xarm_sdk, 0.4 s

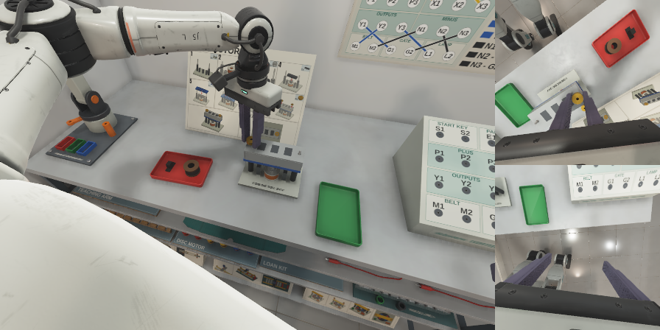R 349 -267 254, 0 0 -100, 0 -100 0, 128. L 513 239 143, 0 0 -100, 21 98 0, 26. Base. Head 29 49. Camera 137 38 532, 57 32 -76, 49 -87 0
right.set_servo_cartesian([349.5, -266.9, 254.3, -180.0, 0.0, 0.0])
right.set_gripper_position(850)
left.set_servo_cartesian([513.3, 238.6, 142.7, -179.8, 0.0, 167.9])
left.set_gripper_position(176)
base.move(0.0, 0.0, 0.0)
head.move(29.4, 49.3)

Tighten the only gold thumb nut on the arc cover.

right.set_servo_cartesian([349.7, -266.8, 254.3, -180.0, 0.0, 0.0])
left.set_servo_cartesian([514.4, 239.1, 141.1, -180.1, 0.1, 151.3])
left.set_gripper_position(249)
base.move(-0.2, -0.1, 0.0)
head.move(29.3, 49.2)
